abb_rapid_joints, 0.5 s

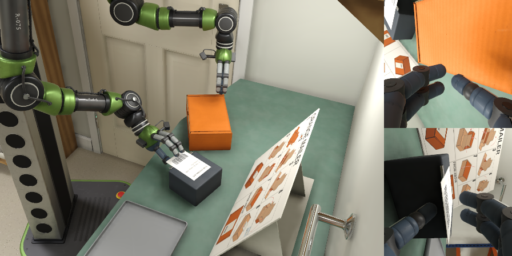R joints -35 -18 84 -51 -64 100, 420 -243 77, 74 -67 -7, 5 -5 100, 26, tips 0 -22 146, 12 21 147, -12 21 147. L joints -9 20 74 4 -93 -86, 572 39 138, -6 -69 -72, 6 72 -69, 6, tips 0 13 146, 12 -11 147, -12 -11 147. Torso joints 745. Base. Camera 437 -1145 908, 2 78 -62, 100 -1 2
T_ROB_R: MoveAbsJ [-35.0,-18.2,83.9,-51.1,-64.3,100.0], vmax, fine, tool0;
T_ROB_R: g_MoveTo 26.0;
T_ROB_R: Set_thumb [0.0,-21.6,145.7];
T_ROB_R: Set_index [11.5,21.5,147.0];
T_ROB_R: Set_middle [-11.5,21.4,147.1];
T_ROB_L: MoveAbsJ [-8.9,19.8,73.6,4.0,-93.4,-85.8], vmax, fine, tool0;
T_ROB_L: g_MoveTo 6.4;
T_ROB_L: Set_thumb [0.0,12.6,145.8];
T_ROB_L: Set_index [11.5,-10.9,146.5];
T_ROB_L: Set_middle [-11.5,-10.9,146.6];
Set_torso [744.9];
Set_base [0.0,0.0,0.0];

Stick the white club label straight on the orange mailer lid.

T_ROB_R: g_MoveTo 7.8;
T_ROB_R: Set_thumb [0.0,-11.5,145.8];
T_ROB_R: Set_index [11.5,11.6,147.0];
T_ROB_R: Set_middle [-11.5,11.5,147.1];
T_ROB_L: MoveAbsJ [-9.0,19.7,73.6,3.9,-93.3,-85.7], vmax, fine, tool0;
T_ROB_L: g_MoveTo 7.2;
T_ROB_L: Set_thumb [0.0,13.0,145.6];
T_ROB_L: Set_index [11.5,-11.2,146.7];
T_ROB_L: Set_middle [-11.5,-11.2,146.7];
Set_base [0.0,-0.1,0.0];
